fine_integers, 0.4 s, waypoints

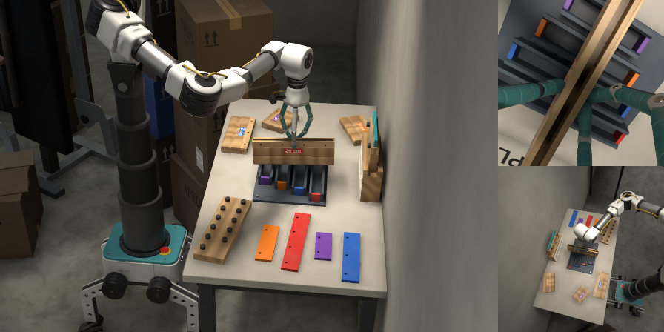R 570 -132 137, 0 0 -100, 0 100 0, 15, tips 0 -25 199, 6 7 196, -3 7 196. Base. Camera 669 -2069 1381, -10 82 -57, 99 13 0
57039,-13228,13711,-43,31368,26,1534,0,-2545,19896,579,693,19624,-329,700,19615,0,0,0

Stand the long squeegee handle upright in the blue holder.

57823,-13197,13828,11218,29305,40,49,0,-794,19420,-606,-405,18975,773,-494,18954,-2,1,-1
